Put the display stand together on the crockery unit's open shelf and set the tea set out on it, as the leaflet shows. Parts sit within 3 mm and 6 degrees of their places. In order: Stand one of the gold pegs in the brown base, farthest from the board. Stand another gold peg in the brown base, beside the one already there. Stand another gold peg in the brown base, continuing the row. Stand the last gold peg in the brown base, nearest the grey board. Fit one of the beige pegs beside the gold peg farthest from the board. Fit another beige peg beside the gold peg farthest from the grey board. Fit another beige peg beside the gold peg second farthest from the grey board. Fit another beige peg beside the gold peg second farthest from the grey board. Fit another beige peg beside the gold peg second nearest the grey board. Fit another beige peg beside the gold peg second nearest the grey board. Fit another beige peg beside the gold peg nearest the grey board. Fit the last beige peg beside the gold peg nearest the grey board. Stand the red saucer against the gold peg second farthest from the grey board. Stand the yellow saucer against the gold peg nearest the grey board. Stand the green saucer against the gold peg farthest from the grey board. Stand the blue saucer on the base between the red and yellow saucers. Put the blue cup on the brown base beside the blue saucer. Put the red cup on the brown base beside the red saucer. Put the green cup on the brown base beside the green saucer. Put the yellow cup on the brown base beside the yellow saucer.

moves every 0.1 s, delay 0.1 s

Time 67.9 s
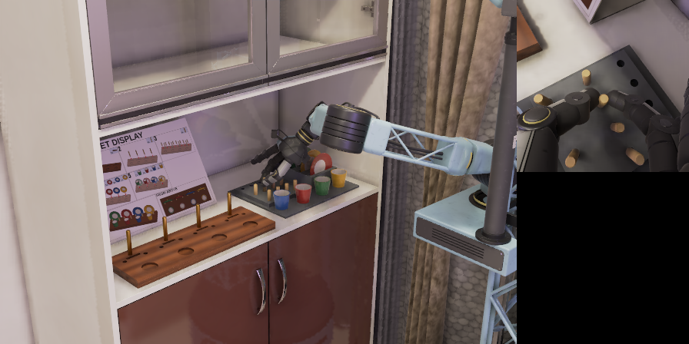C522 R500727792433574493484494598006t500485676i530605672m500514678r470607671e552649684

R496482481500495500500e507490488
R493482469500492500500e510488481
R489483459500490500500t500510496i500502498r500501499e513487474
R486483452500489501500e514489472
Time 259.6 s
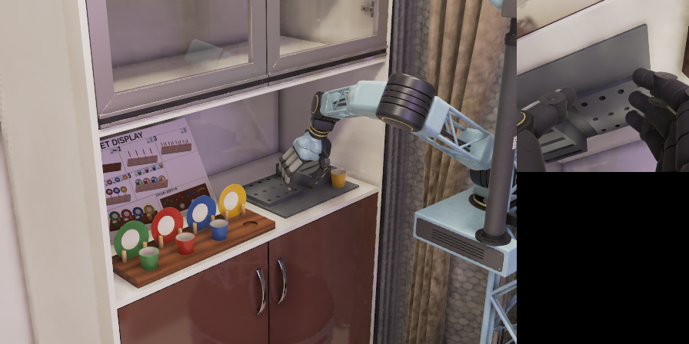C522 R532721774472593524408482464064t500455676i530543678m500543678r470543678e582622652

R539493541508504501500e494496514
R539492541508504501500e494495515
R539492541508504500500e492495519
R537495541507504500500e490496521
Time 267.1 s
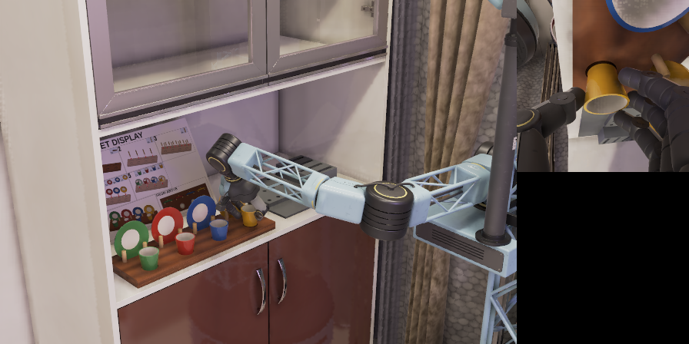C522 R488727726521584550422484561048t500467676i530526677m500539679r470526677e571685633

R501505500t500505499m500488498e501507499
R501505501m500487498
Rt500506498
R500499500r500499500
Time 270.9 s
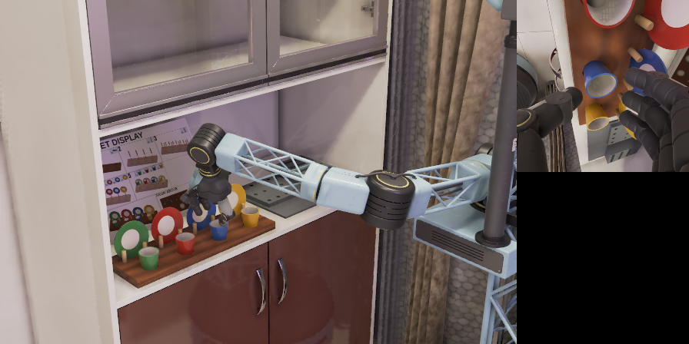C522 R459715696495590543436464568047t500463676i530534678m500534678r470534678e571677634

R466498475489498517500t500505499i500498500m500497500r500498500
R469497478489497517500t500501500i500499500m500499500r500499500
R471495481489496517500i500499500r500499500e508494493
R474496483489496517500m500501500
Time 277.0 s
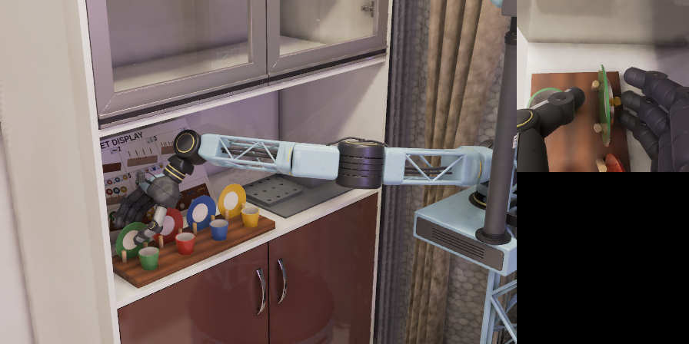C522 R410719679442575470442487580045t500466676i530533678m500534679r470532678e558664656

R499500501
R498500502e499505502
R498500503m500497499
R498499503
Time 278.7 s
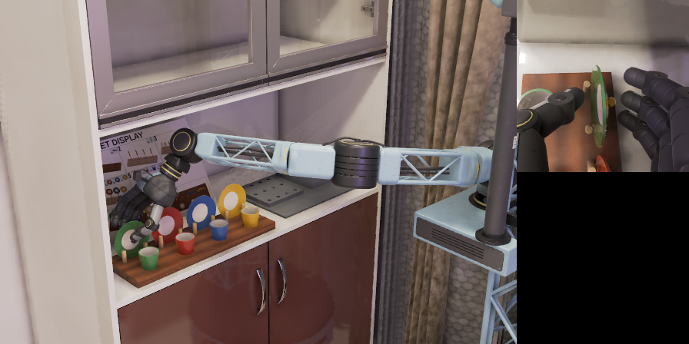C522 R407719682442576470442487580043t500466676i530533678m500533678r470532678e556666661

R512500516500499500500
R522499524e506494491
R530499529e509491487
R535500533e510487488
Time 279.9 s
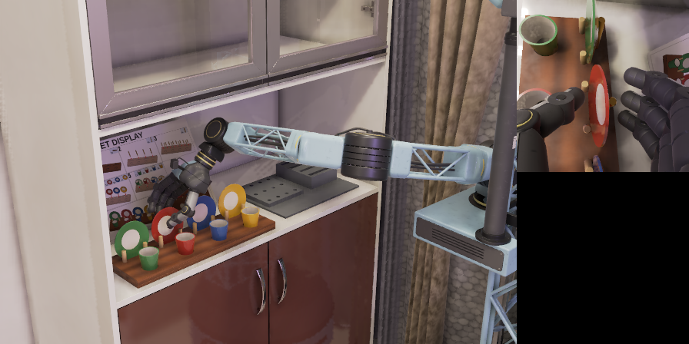C522 R429719703442575470441486580043t500466676i530533678m500533678r470532678e561658654

R506500494
R509500491
R509500491
R506500494
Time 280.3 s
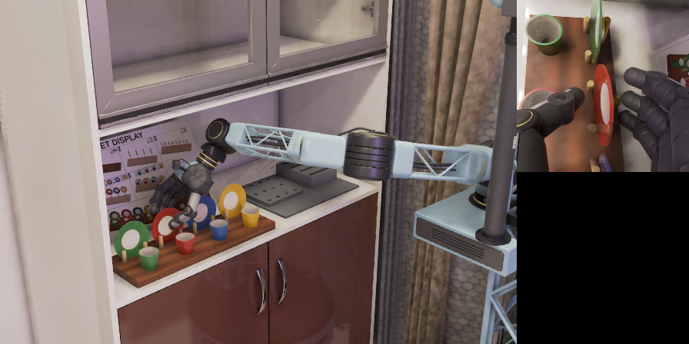C522 R432719701442575470441486580044t500466676i530533678m500533678r470532678e564656651

hold
R499499501m500498500
R498499502
R498500503m500498500
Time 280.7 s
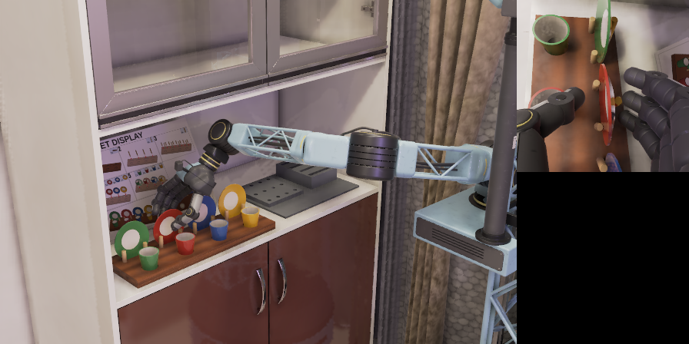C522 R432719700442576470441486580044t500466676i530533678m500534678r470532678e564656651

R498500503e497504502
R498500503
R498500502
R498499502
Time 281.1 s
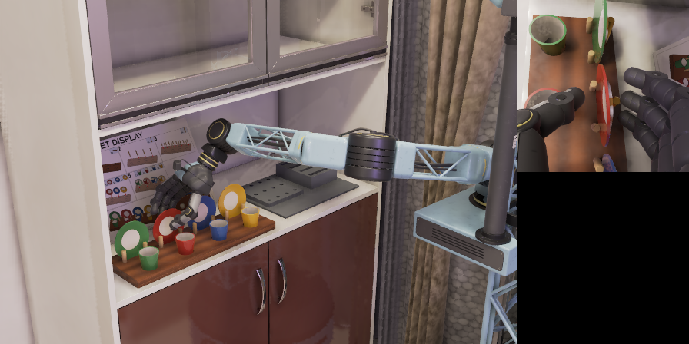C522 R431719701442576470441486580043t500466676i530533678m500532678r470532678e563657652

R498499502
R498500502
R498500503
R498499503
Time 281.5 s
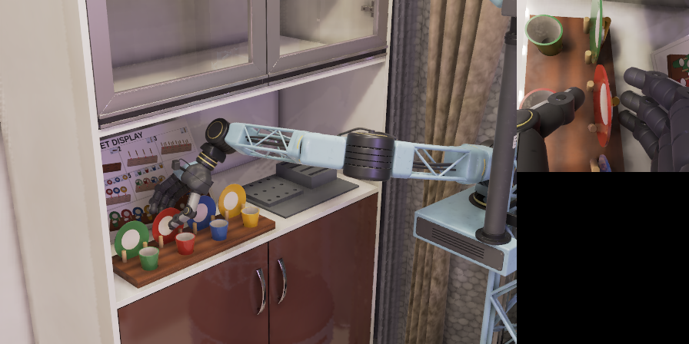C522 R430719702442576470441486580043t500466676i530533678m500532678r470532678e562657653

R497499504
hold
hold
hold
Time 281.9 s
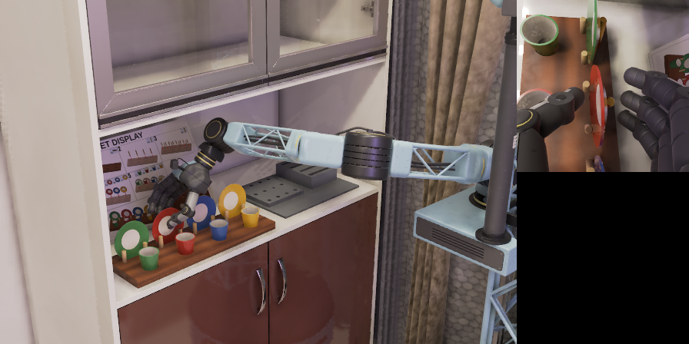C522 R429719703442576470441486580043t500466676i530533678m500532678r470532678e561657654

R506499507
R513500516e501498500
R523499525e501497500
R530500530e502492501
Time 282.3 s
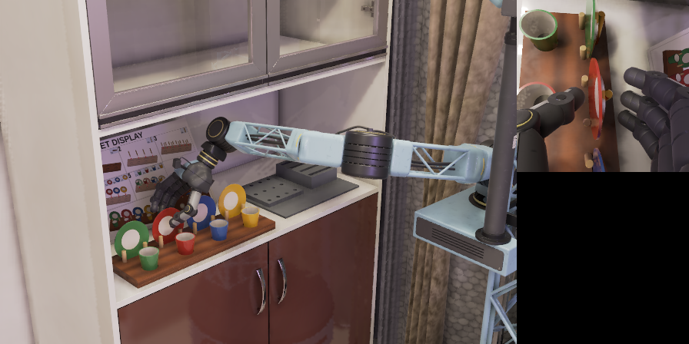C522 R433719707442576470441486580043t500466676i530533678m500532678r470532678e562656654

R534499533e503488502
R535500533e501490504
R530500527e501493503
R523500520e500495503
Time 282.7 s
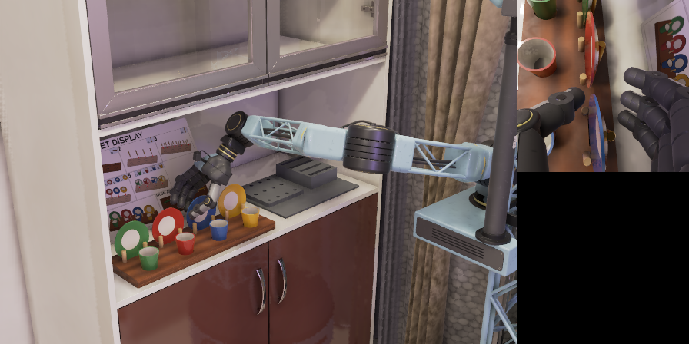C522 R448719722441575470441486580043t500466676i530533678m500532678r470532678e563652655

R513500510
R504500504
R500500500
hold
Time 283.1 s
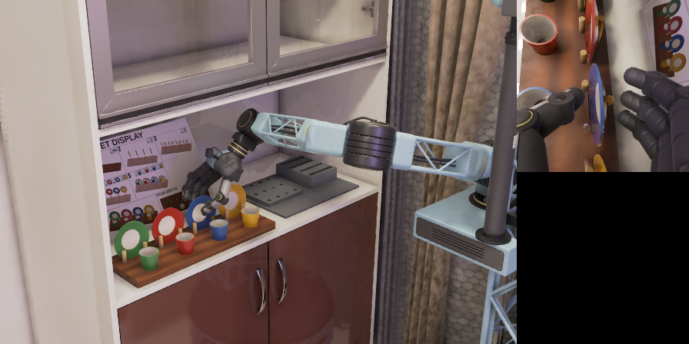C522 R451719724442575470441486580043t500466676i530533678m500532678r470532678e563651655

R501499499
R503499496
R506499494
R508499492
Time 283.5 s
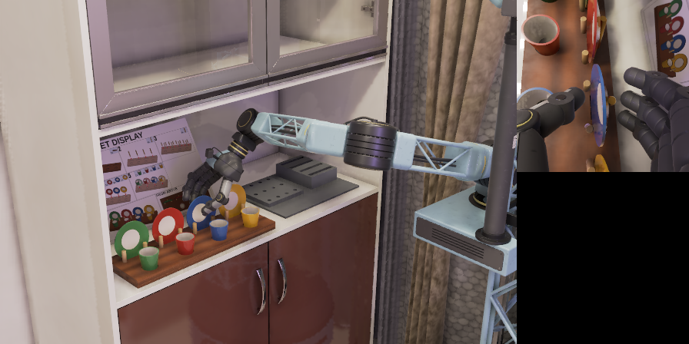C522 R453719723442575470441486580043t500466676i530533678m500532678r470532678e564650654

R508499491e506499491
R505499494e504501493
R502500498
R500500501499500500500m500499500
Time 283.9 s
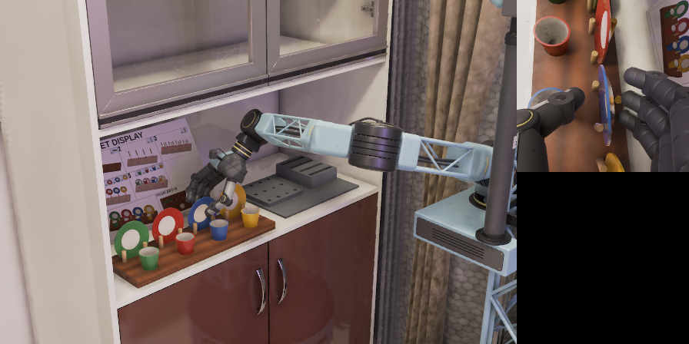C522 R455719721442575470441486580044t500466676i530533678m500533678r470532678e566650651

R499500502
R498500502
R498500502
R498500503
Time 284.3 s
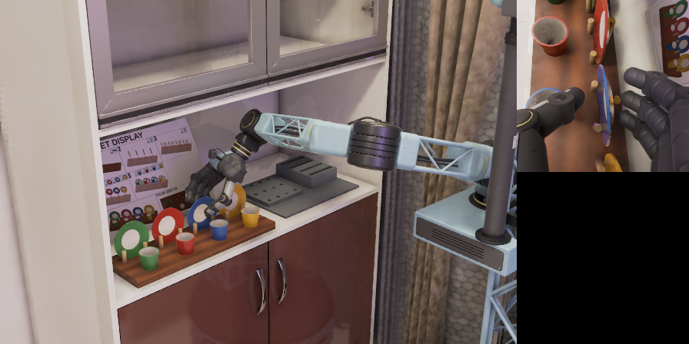C522 R454719721442575469441487580043t500466676i530533678m500533678r470532678e565650652

R498500503
R498500503
R498499502
R498499502
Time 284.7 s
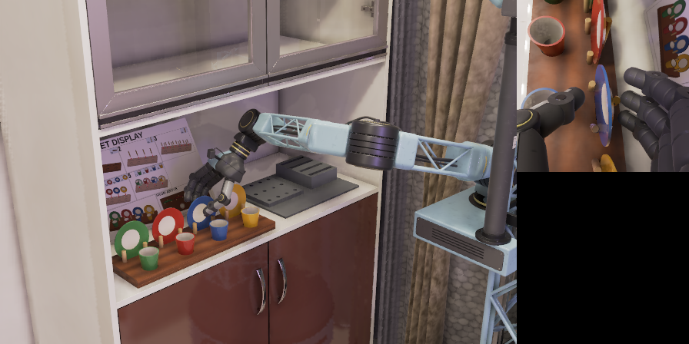C522 R453719722442575469441487580043t500466676i530533678m500533678r470532678e564650654

R498500503
R498500503
R497500504
hold
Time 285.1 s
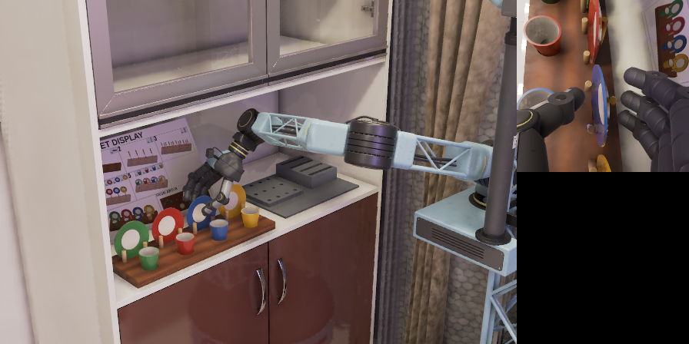C522 R452719724442575469441487580043t500466676i530533678m500533678r470532678e563650655

hold
hold
R506499507e499502501
R512499515e498500504
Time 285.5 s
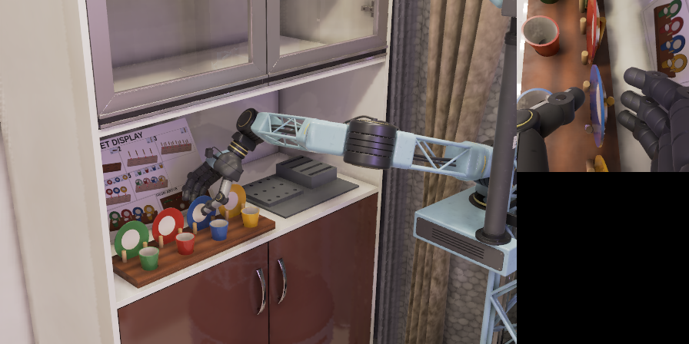C522 R452719725442575469441487580043t500466676i530533678m500533678r470532678e563651655

R522500524e498495507
R530500530e498493508
R535499533e497493510
R535499533500500499500e496493513
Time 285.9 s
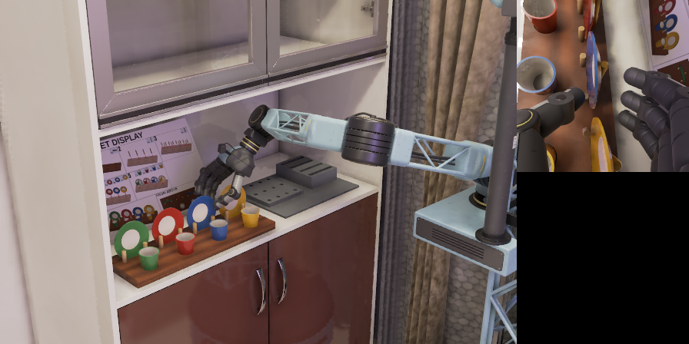C522 R464719736441575470441486580043t500466676i530533678m500533678r470532678e562648659

R530500528e497494511
R523501520e498495508
R512500509e499498504
R505500503
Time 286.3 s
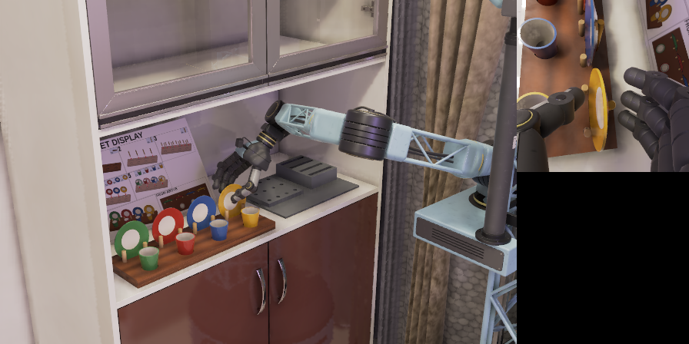C522 R474719745442575470441487580043t500466676i530533678m500533678r470532678e561646662

hold
hold
R503499497
R506500494
R508500491
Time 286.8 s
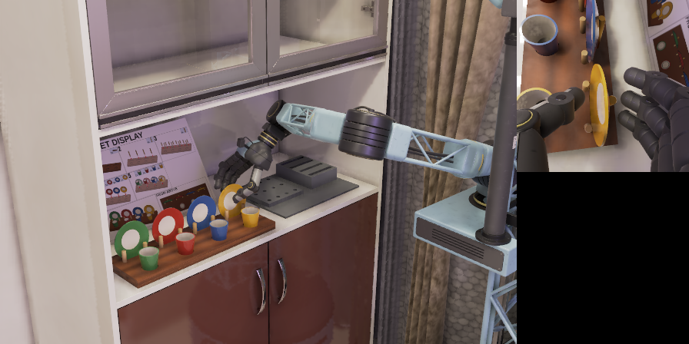C522 R475719744442575470441487580043t500466676i530533678m500533678r470532678e562646661

R509500491
Re503501493
hold
hold
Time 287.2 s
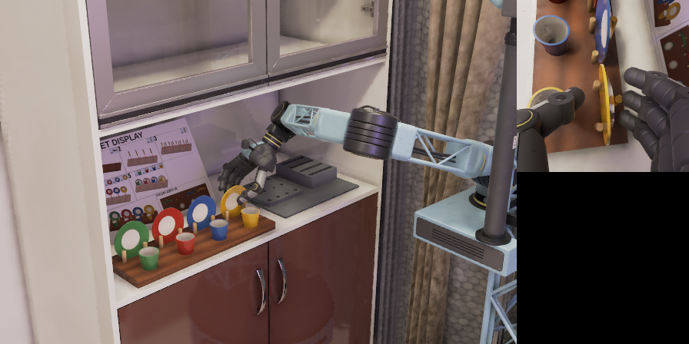C522 R477719742442575470441487580045t500466676i530533678m500534679r470532678e563646658

R499500501
R498500502m500497499
R497500503
R498499503
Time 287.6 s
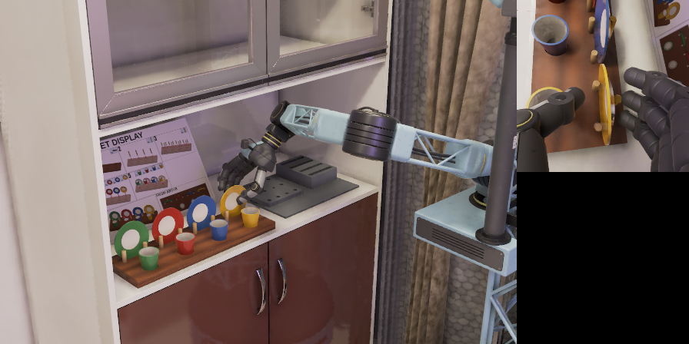C522 R477719742442576470441487580043t500466676i530533678m500533678r470532678e563646659

R498499503
R498500503m500501500
R498500502
R499500502
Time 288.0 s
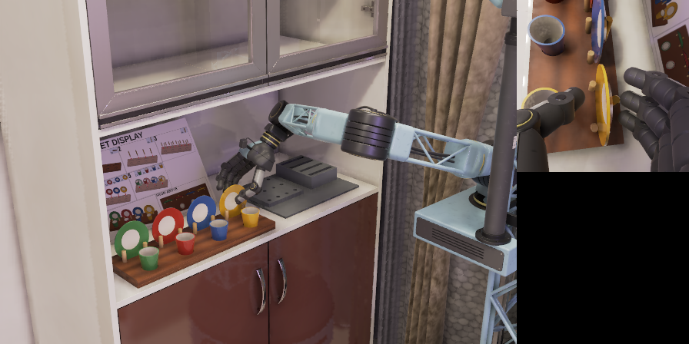C522 R476719743442576470441487580043t500466676i530533678m500532678r470532678e562646660

R498499503
R497500504
R497500503
R498500502
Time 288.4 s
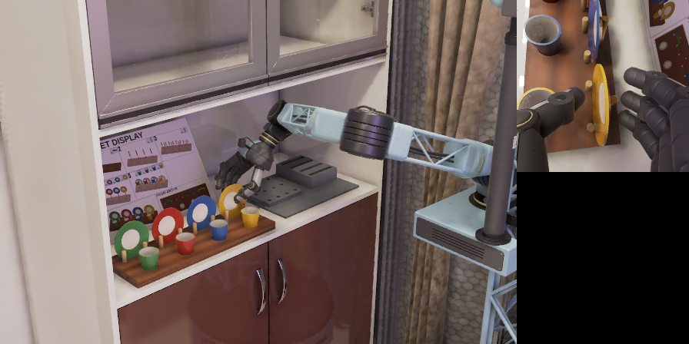C522 R475719744442576470441487580043t500466676i530533678m500533678r470532678e562646662

hold
hold
hold
R504499505
R508499511e497502505
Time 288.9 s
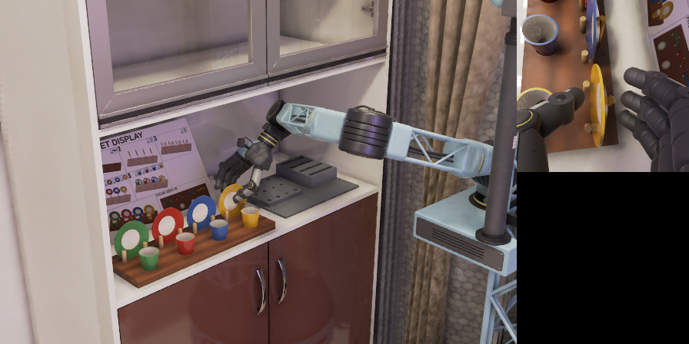C522 R474719745442576470441487580043t500466676i530533678m500533678r470532678e561646662

R515498515e497500506
R523496515e499496505
R534492515501499500500e502490504
R543490515e504487503
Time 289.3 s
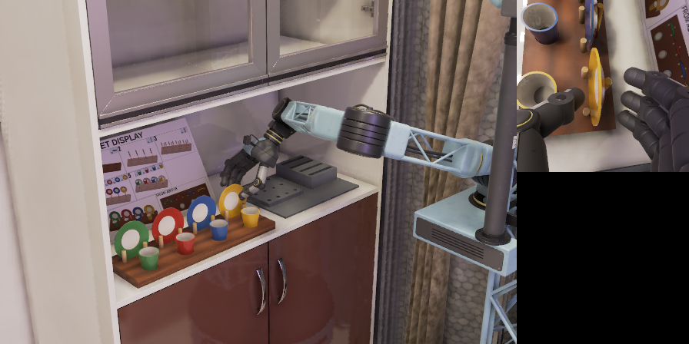C522 R482718751442575470441487580043t500466676i530533678m500533678r470532678e561644665

R549490515e505486503
R552490514t500498501i500501500m500502501r500502500e505487503
R553490512501499500500t500494501i500505500m500505501r500506500e505487503
R553491511t500491500i500508500m500508500r500509500e505486504
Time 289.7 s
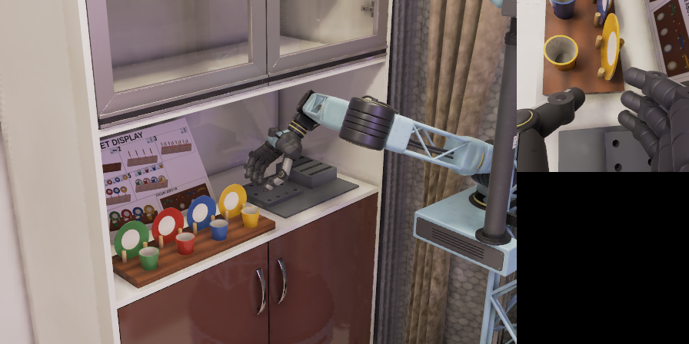C522 R502713757441575470441485580045t500465676i530533678m500534678r470533678e563638665

R554492509t500489500i500511500m500510500r500511500e504488505
R555493508501499499500t500488500i500512500m500511500r500511500e504489506
R555493507t500488500i500512500m500512500r500512500e503489507
R555494506t500487500i500512500m500512500r500512500e502488509
